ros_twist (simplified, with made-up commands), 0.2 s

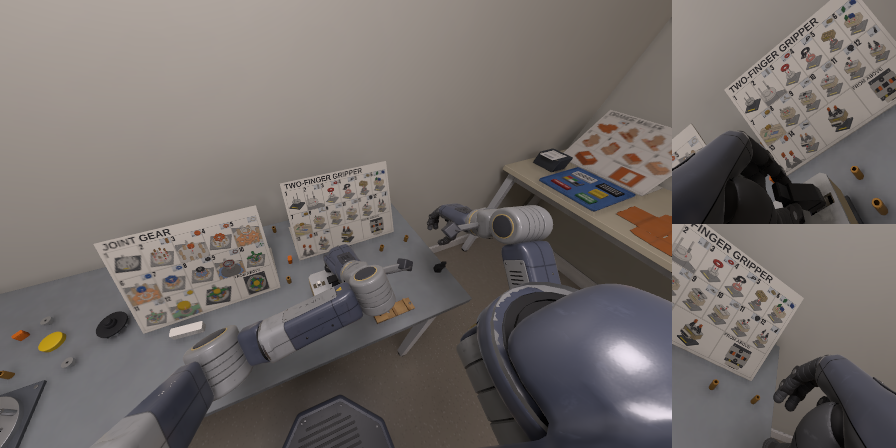R 405 -443 252, 17 -2 -99, 97 -17 17, 35, tips 15 22 124, 24 72 126, 6 72 125, -10 40 66, -21 39 60. L 428 -169 184, 24 -1 -97, -97 -4 -24, 6, tips 16 -32 124, 16 -62 125, 6 -45 63, -10 -43 56, -22 -42 51. Base. Head -20 46. Camera 108 -30 726, 65 -24 -72, -34 -94 0

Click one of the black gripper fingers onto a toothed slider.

right_twist: {linear: {x: 0.000, y: 0.000, z: 0.000}, angular: {x: 0.00, y: 0.00, z: 0.00}}
right_gripper: {position: 0.036}
right_thumb: {thumb_x: 0.000, thumb_y: 0.000, thumb_z: 0.000}
right_index: {index_x: 0.000, index_y: 0.000, index_z: 0.000}
right_middle: {middle_x: 0.000, middle_y: 0.000, middle_z: 0.000}
right_ring: {ring_x: 0.000, ring_y: 0.000, ring_z: 0.000}
right_little: {little_x: 0.000, little_y: 0.000, little_z: 0.000}
left_twist: {linear: {x: 0.024, y: 0.002, z: 0.003}, angular: {x: 0.00, y: 0.48, z: 0.05}}
left_gripper: {position: 0.000}
left_thumb: {thumb_x: 0.000, thumb_y: 0.000, thumb_z: 0.000}
left_index: {index_x: 0.000, index_y: 0.000, index_z: 0.000}
left_middle: {middle_x: 0.000, middle_y: 0.000, middle_z: 0.000}
left_ring: {ring_x: 0.000, ring_y: 0.000, ring_z: 0.000}
left_little: {little_x: 0.000, little_y: 0.000, little_z: 0.000}
cmd_vel: {linear: {x: 0.000, y: 0.000}, angular: {z: 0.00}}
head: {pan: 0.00, tilt: 0.00}
